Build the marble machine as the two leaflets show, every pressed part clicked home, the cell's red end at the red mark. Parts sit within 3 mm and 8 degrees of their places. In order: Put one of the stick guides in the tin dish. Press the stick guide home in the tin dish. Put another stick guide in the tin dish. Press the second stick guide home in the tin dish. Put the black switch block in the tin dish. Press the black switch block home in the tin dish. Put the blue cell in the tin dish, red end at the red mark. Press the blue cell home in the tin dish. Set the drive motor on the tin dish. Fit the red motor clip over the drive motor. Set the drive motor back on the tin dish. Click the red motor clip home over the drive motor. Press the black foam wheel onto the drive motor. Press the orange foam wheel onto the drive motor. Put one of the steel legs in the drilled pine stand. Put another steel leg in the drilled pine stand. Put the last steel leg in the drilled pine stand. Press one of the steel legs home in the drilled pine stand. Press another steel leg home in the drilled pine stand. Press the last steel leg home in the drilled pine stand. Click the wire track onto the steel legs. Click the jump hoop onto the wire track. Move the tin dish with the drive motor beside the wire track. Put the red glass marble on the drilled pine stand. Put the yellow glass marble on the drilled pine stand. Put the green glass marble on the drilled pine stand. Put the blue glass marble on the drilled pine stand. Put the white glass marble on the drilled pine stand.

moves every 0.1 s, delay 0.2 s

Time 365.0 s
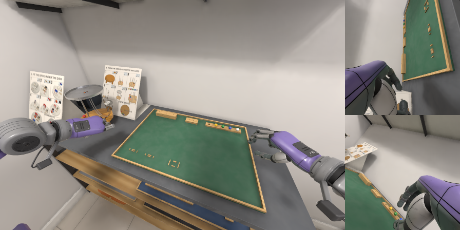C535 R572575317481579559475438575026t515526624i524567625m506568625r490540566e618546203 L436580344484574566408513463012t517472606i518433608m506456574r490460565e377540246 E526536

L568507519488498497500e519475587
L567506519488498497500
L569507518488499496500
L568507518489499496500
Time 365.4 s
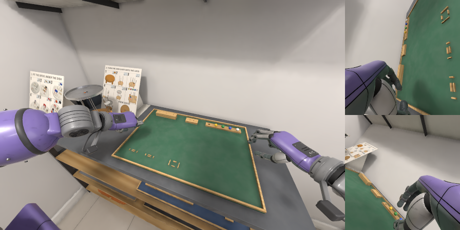C535 R572575317481579559475438575026t515526624i524567625m506568625r490540566e618547203 L466584352486584552410510458012t517472606i518433608m506456574r490460565e386532283 E526535

L569506518488499496500
L570504518488499495500
L569501519489498495500
L569500519488498495500
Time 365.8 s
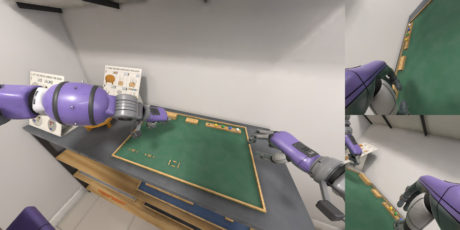C535 R572575317481579559475438575026t515526624i524567625m506568625r490540566e618547203 L495586359489592537411507455012t517472606i518433608m506456574r490460565e410521310 E526536

L568499519488499496500e567492525
L569499519488499496500e569496519
L569499520489499495500e570504513
L565503519490499495500
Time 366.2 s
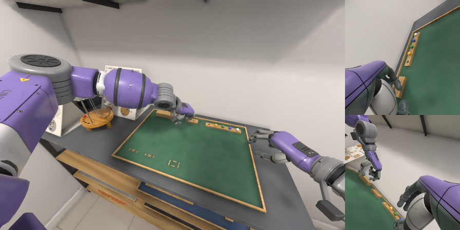C535 R572575317481579559475438575026t515526624i524567625m506568625r490540566e618546203 L525586367493598519412503452012t517472606i518433608m506456574r490460565e440517322 E526536

L563507519490498495500
L553514516491498496500
L542522513493499496500
L526521509496499497500
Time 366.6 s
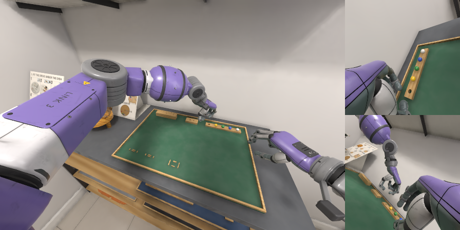C535 R572575317481579559475438575026t515526624i524567625m506568625r490540566e618547203 L550588373497600505413500450012t517472606i518433608m506456574r490460566e470527322 E526535

L510512504
hold
hold
hold
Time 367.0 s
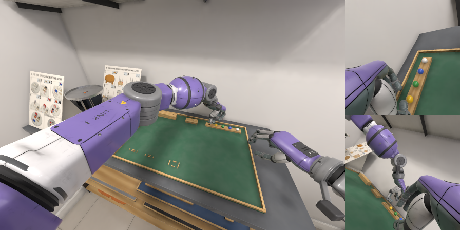C535 R572575317481579559475438575026t515526624i524567625m506568625r490540566e618547203 L559595375500600500414500450012t517472606i518433608m506456574r490460566e481534319 E526536

hold
hold
L499501501
hold
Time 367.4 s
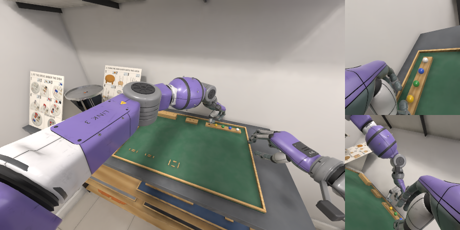C535 R572575317481579559475438575026t515526624i524567625m506568625r490540566e618547203 L559595375500600500414500450012t517472606i518433608m506456574r490460566e480534319 E526536

hold
hold
L501502499
L501506499
L501512498
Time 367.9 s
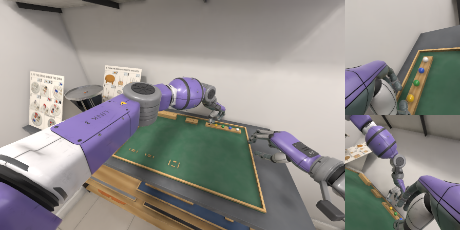C535 R572575317481579559475438575026t515526624i524567625m506568625r490540566e618547203 L559596375500600500414500450012t517472606i518433608m506456574r490460566e480534319 E526536

L502514497
L502512497
L501509497
hold
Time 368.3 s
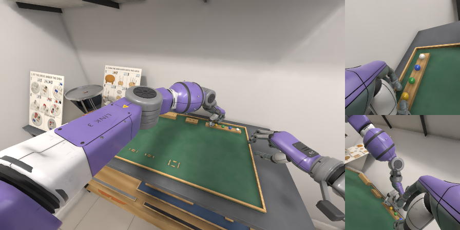C535 R572575317481579559475438575026t515526624i524567625m506568625r490540566e618547203 L560601374500600500414500450012t517472606i518433608m506456574r490460566e481537319 E526536

Li499500500
L500501500
Lt500495500i500504500
hold
Li500504501
Li500504501
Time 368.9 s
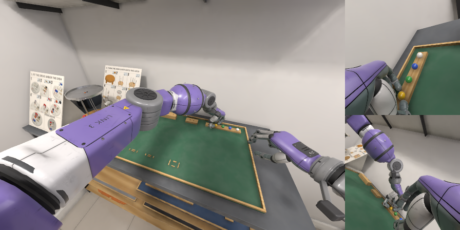C535 R572575317481579559475438575026t515526624i524567625m506568625r490540566e618547203 L560602374500600500414500450008t517469606i518436607m506456574r490460566e481538319 E526536

Li500504501
Lt500499500i500505500
Lt500501500i500501500
Lt500499499i500502499m500500498r500500499
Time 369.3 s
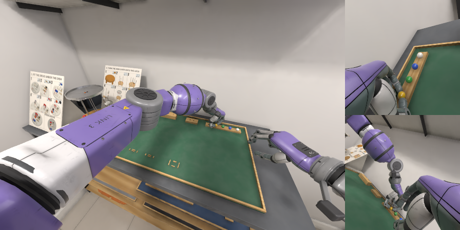C535 R572575317481579559475438575026t515526624i524567625m506568625r490540566e618547203 L560601374500600500414500449005t517468606i518439608m506456574r490460566e481538319 E526536

L500498500t501498498m500500497r500500497
L500491500t501496499i501504499m500500497
L500488500m500500497r500500497
Lm500500497r500500497
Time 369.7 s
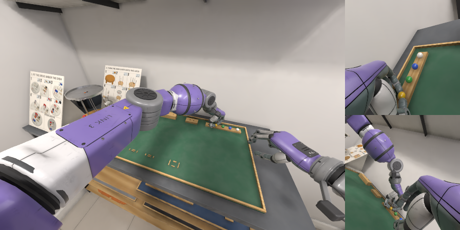C535 R572575317481579559475438575026t515526624i524567625m506568625r490540566e618547203 L560601374500600500414500450004t518467605i518440608m506456572r490460564e481537319 E526535

Li500504498m500500497
Lt500496498m500500497r500500497
Lm500500497r500499498
L498495500
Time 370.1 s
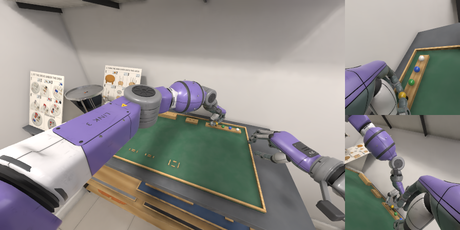C535 R572575317481579559475438575026t515526624i524567625m506568625r490540566e618547203 L560598374500600500414500450004t518467606i518441608m506456568r490460560e480536319 E526536

L495486499m500500497r500499499e491486504
L488472497501499500500
L481458495501499500500r500499499
L470455492502499500500
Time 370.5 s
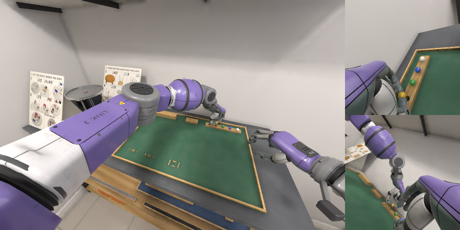C535 R572575317481579559475438575026t515526624i524567625m506568625r490540566e618546203 L558594374500600501414500449003t518467606i518441608m506456565r490459558e475530321 E526536

L458464489503498500500
L447479487504497501500e440472499
L438491485504496501500e434479494
L434498483504496500500e433487489
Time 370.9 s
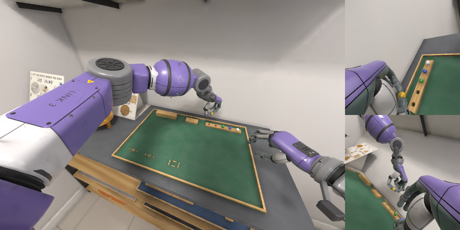C535 R572575317480578559475438574026t515526624i524567625m506568625r490540566e618546203 L543578370500600506415503447003t518467606i518441608m506456564r490458558e453516323 E526536

L431502482504496500500e431495483
L433500482504496501500
L432502482504496501500
L433501483505496501500
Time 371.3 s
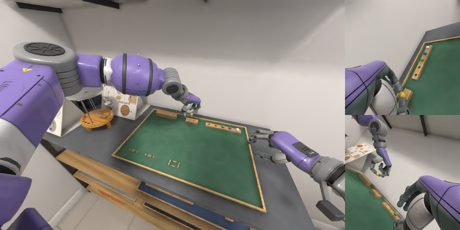C535 R572575317480578559475438574026t515526624i524567625m506568625r490540566e618546203 L515577363500599513419507442003t518467606i518441608m506456564r490458558e423513316 E526535

L434501484505496501500
L432501483505496501500
L432501483505496501500
L433501484505496502500
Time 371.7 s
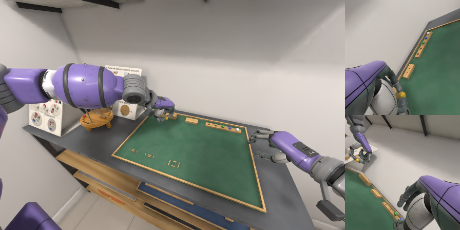C535 R572575317480578559475438574026t515526624i524567625m506568625r490540566e618546203 L486576356499598521422512438003t518467606i518441608m506456564r490458558e397523298 E526536

L432501484504496502500
L432501483504496501500
L432501483505496501500
L431501484505496501500e489528431
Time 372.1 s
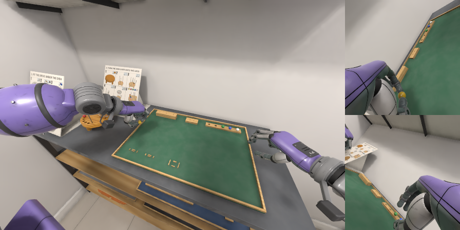C535 R572575317480578559475438574026t515526624i524567625m506568625r490540566e618546203 L457577349496596528426516435003t518467606i518441608m506456564r490458558e381537270 E526536

L432501484505496501500e497524436
L432502487506497502500e502518444
L433502493506498502500e505514458
L434503500507500502500e506513471
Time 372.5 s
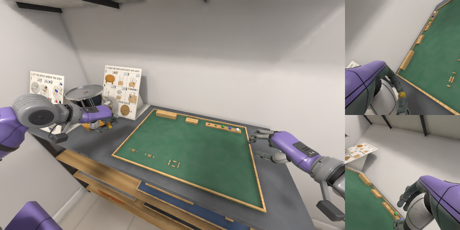C535 R572575317480578559475438574026t515526624i524567625m506568625r490540566e618546203 L428577342494593536430522432003t518467606i518441608m506456564r490458558e378548242 E526536

L436504506509501503500e506514484
L441505510509502503500
L444505512509502503500e501505504
L456504517509502503500e500504511
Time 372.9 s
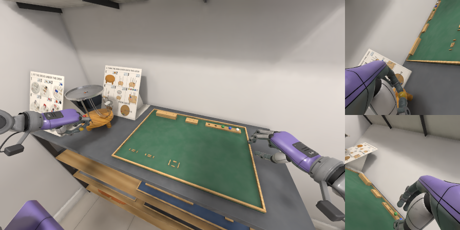C535 R572575317481579559475438575026t515526624i524567625m506568625r490540566e618546203 L396578344492587548428529436003t518467606i518441608m506456564r490458558e381554234 E526536

L470505525508502503500e498500520
L483506533507502503500e496494526
L489507538507502503500e496490530
L493506533507501502500e497490527
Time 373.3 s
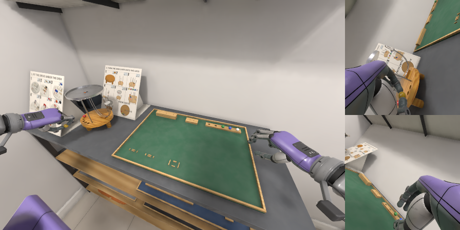C535 R572575317481579559475438574026t515526624i524567625m506568625r490540566e618547203 L383580352491581558426533442003t518467606i518441608m506456564r490458558e380554243 E526535

L496504524505500502500e499493519
L498502512503500501500e499495511
Le499496504
L500501501
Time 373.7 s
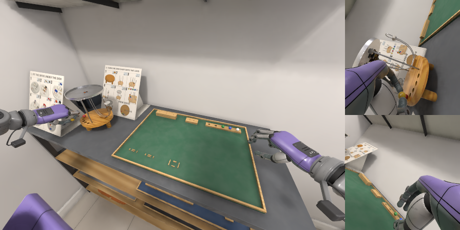C535 R572575317481579559475438575026t515526624i524567625m506568625r490540566e618546203 L380582365490576564424536446003t518467606i518441608m506456564r490458558e379550252 E526535

hold
hold
L505501507
L508504514
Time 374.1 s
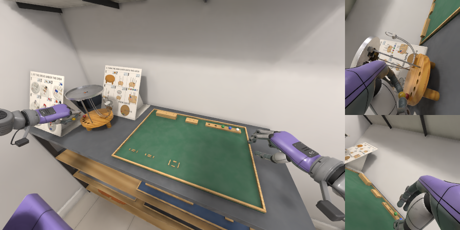C535 R572575317481579559475438575026t515526624i524567625m506568625r490540566e618547203 L380582366490575565424536446003t518467606i518441608m506456564r490458558e379550252 E526535

L508507520e500492520
L507510520
L504510514
L501506507t500498499
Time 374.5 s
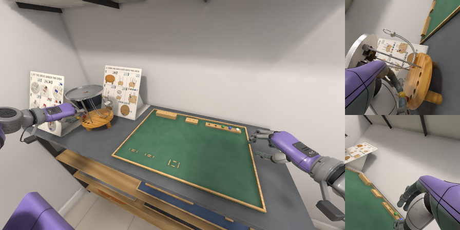C535 R572575317481579559475438575026t515526624i524567625m506568625r490540566e618546203 L383585373490576565424536446003t518467606i518441608m506456564r490458558e380548259 E526536

L499503503t500499500i500501500
L499501501t500501500i500499500
L500501500t500502500i500499500
Lt500503500i500498499
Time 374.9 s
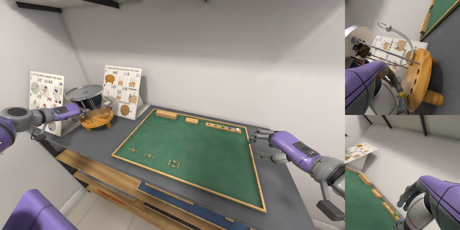C535 R572575317481579559475438574026t515526624i524567625m506568625r490540566e618546203 L383586375490575565424536446004t518467606i518439608m506456564r490458558e380548261 E526535

Lt501503501i500498500
Lt500505501i499496500
Lt500505501
Lt501505501i500498500
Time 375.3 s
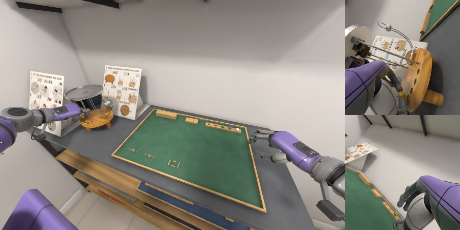C535 R572575317481579559475438575026t515526624i524567625m506568625r490540566e618546203 L383586375490575565424536446006t517468605i518437608m506456564r490458558e380548261 E526536

Lt501505501
hold
hold
hold
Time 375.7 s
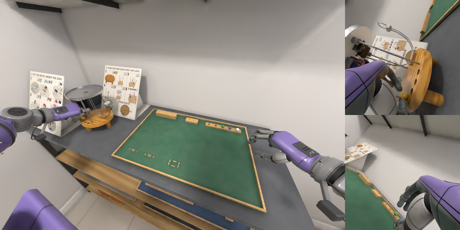C535 R572575317481579559475438575026t515526624i524567625m506568625r490540566e618546203 L383586375490575565424536446011t517472605i518435608m506456564r490458558e380548261 E526536

L500499497
L500496494
L499492491500500500500t501501502
L498490487t500498501m500501505r500501504
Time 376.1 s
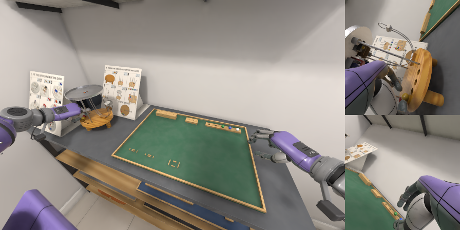C535 R572575317481579559475438575026t515526624i524567625m506568625r490540566e618546203 L383586374490576565424536446014t518474606i518435608m506456564r490458558e380548260 E526536

L495491476499500500500t500497500m500500506r500501505
L493491466497499499500m500500506r500501506e495492468
L498491457494498498500m500500505r500501505
L509491453492498498500m500500504
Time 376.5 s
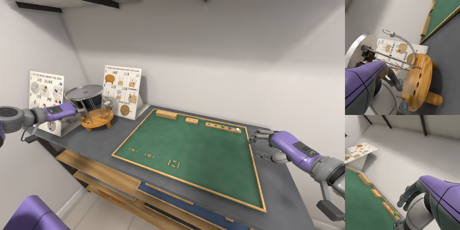C535 R572575317481579559475438574026t515526624i524567625m506568625r490540566e618546203 L381582364490577563424535445011t518472607i518435608m506456570r490459562e378546250 E526536

L525492459490498498500
L540493467489498497500t499501500i499499500
L554494478489498497500m500500501
L564495485489497497500i500499500e500448508
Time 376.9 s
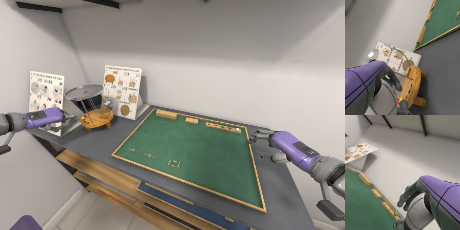C535 R572575317481578559475438574026t515526624i524567625m506568625r490540566e618546203 L388579347490584553427530439011t518472606i518435608m506456573r490460566e377534235 E526535

L560498493491498497500e501456519
L552500497493499497500
L549502500494499497500
L555504504494499498500
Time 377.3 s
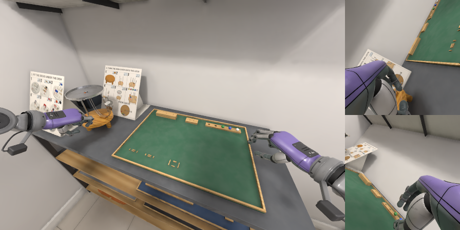C535 R572576317481579559475438575026t515526624i524567625m506568625r490540566e618547203 L416577341491591540430523432012t517472606i518434608m506457574r490460566e378514242 E526535

L562506510494500498500
L563506515495499498500
L565507516496499499500
L568507516496499499500
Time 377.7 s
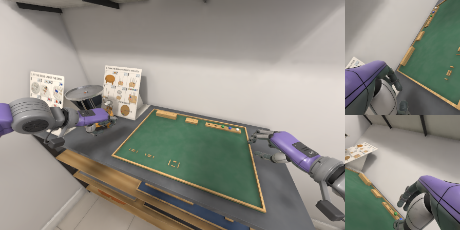C535 R572575317481579559475438575026t515526624i524567625m506568625r490540566e618547203 L438580344493595532431519430012t517472606i518434608m506457574r490460566e378520261 E526535

L569508516495500498500
L569508516495500498500
L570508516495500499500
L569507515496500499500e552521556
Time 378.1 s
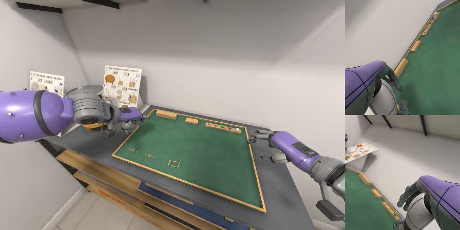C535 R572575317481579559475438575026t515526624i524567625m506568625r490540566e618547203 L468583351495597525432515428012t517472606i518434608m506457574r490460566e390532290 E526536

L568505515496500499500e554515548
L568503515495500499500e559513542
L569502515495500499500e564510536
L570501516495500499500
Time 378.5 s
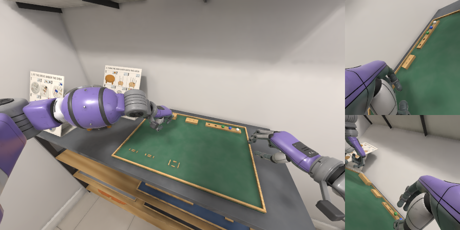C535 R572575317481579559475438575026t515526624i524567625m506568625r490540566e618546203 L502586358496599516433510427012t517472606i518434608m506456574r490460566e414540312 E526536

L568500516496500498500
L570500516496500498500
L570501516496500498500
L569505516495500498500e575498502
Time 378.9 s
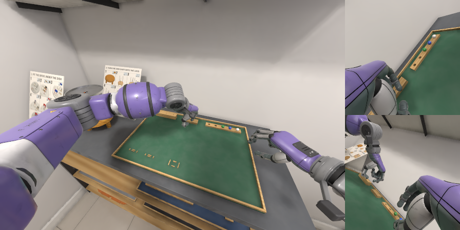C535 R572575317481579559475438575026t515526624i524567625m506568625r490540566e618546203 L532586364498600508433505426012t517472606i518434608m506456574r490460566e444542322 E526536

L567509516496500498500e576497494
L557515514497500499500
L543523511498500499500
L524519507
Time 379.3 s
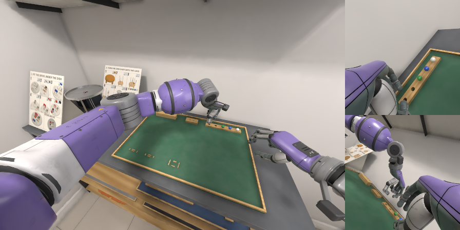C535 R572575317481579559475438575026t515526624i524567625m506568625r490540566e618546203 L558589370499600501433500426012t517472606i518434608m506456574r490460566e477542319 E526536

L508509504
L500502503
hold
hold
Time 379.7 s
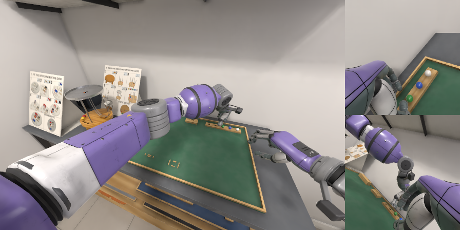C535 R572575317481579559475438575026t515526624i524567625m506568625r490540566e618546203 L567595372500600500433499426012t517472606i518434608m506456574r490460566e486543316 E526536

L500503501
L500506500
L501510498
L503514498
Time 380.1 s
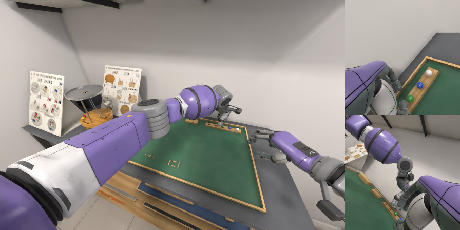C535 R572575317481579559475438575026t515526624i524567625m506568625r490540566e618546203 L567596372500600500433500426012t517472606i518434608m506456574r490460566e486544315 E526536

L503513498500499500500
L502510498
L501505499
hold
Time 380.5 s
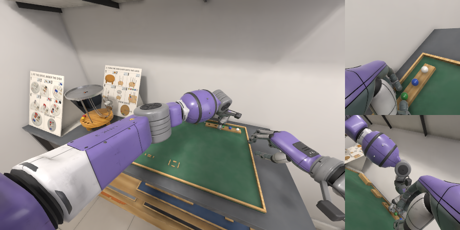C535 R572575317481579559475438575026t515526624i524567625m506568625r490540566e618546203 L568601371500600500434500425012t517472606i518434608m506456574r490460566e488546314 E526536

hold
Lt500496500i500504500
Lt500495500i500505500
hold
Li500504501
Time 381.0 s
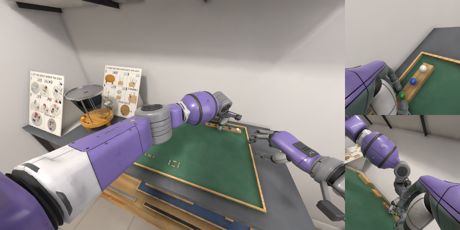C535 R572575317481579559475438575026t515526624i524567625m506568625r490540566e618546203 L568601371500600500434500425009t517471606i518436607m506456574r490460566e488546314 E526536

Li500504501
Lt500502500i500504500
Lt500500499i500501499
Lt501498498i501502498m500500497r500500497
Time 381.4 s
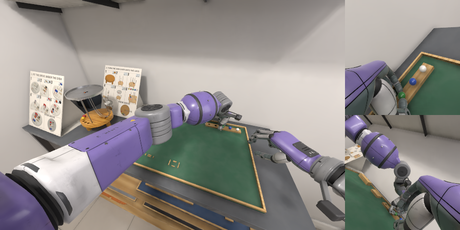C535 R572575317481579559475438575026t515526624i524567625m506568625r490540566e618546203 L568601371500600500434500425005t517469607i518440608m507456574r490460566e488546314 E526536

L499500500
L499493500t501497499i501504499m500500497r500500497
L500488500m500500497r500500497
L500491500i500504499m500500497
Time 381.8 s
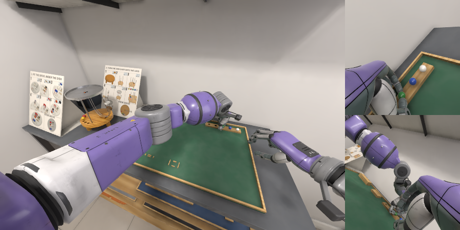C535 R572575317481579559475438575026t515526624i524567625m506568625r490540566e618546203 L568600371500600500434500425004t518467605i519440607m507456571r490460563e488546314 E526536

Lm500500497r500500497
Lt499497499m500500497
Lm500500497r500499498
hold
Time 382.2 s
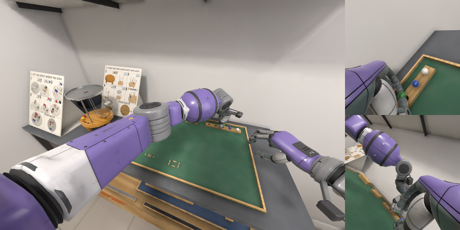C535 R572575317481579559475438575026t515526624i524567625m506568625r490540566e618546203 L568598371500600500434500425003t518467606i518441608m507456568r490460559e487545315 E526536

Li501504498m500499498
L501499500r500499499
hold
hold
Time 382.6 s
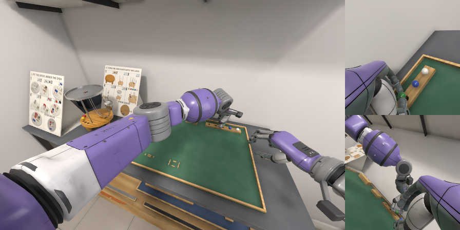C535 R572575317481579559475438575026t515526624i524567625m506568625r490540566e618546203 L568598371500600500434500425004t517467606i518441607m507456565r490459558e488545315 E526536

hold
L496491499
L491480498
L483463497501500499500e470485514
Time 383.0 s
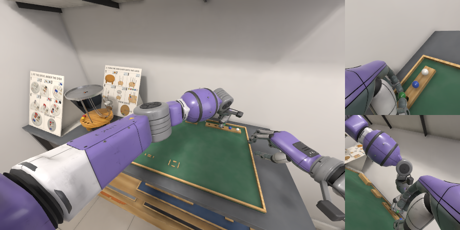C535 R572575317481579559475438575026t515526624i524567625m506568625r490540566e618546203 L568597371500600500434500425004t517467606i519441607m507455565r490458558e486545315 E526536

L475453495502500499500e462480516
L462460492502501500500e451484515
L451473489503501500500
L440486487504500499500
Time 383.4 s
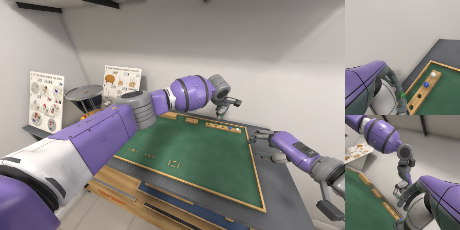C535 R572575317481578559475438574026t515526624i524567625m506568625r490540566e618547203 L557580369501600503433503425004t517467606i519441607m507455565r490458558e470538322 E526535

L435496486503500499500
L432501486503500499500
L431501485504501499500e426499484
L431501485504501500500e428496477
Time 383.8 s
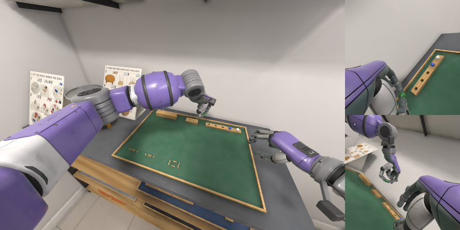C535 R572575317480578559475438574026t515526624i524567625m506568625r490540566e618546203 L530576363503599510434510426004t517467606i519441607m507455565r490458558e439539322 E526536

L430501485504500500500e431494470
L430502485504500499500
L431502485503501499500
L431501485503501499500
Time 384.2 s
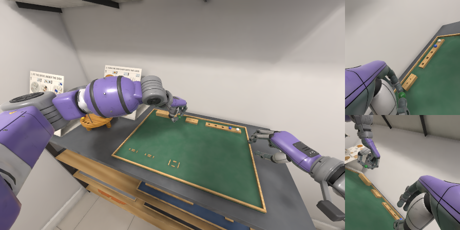C535 R572575317480578559475438574026t515526624i524567625m506568625r490540566e618546203 L496576356505598519433517428004t517467606i519441607m507455565r490458558e409537309 E526536

L431501485504500499500
L432501485504500500500
L431501485504500500500
L431501485504500499500e472474431
